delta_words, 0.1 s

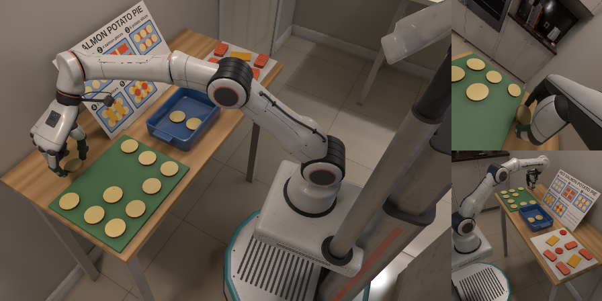R -428 842 627, -1 100 -1, -51 -1 -86, 31, tips 22 29 177, 22 101 178, 9 62 97, -14 58 86, -30 57 78. Base. Camera 909, 2 77 63, 100 -3 0

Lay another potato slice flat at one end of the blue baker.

R right 4 up 7 near 2 tipaway 0 close 15t500505499i501495499m500499501r500500500l501500501 B500500500
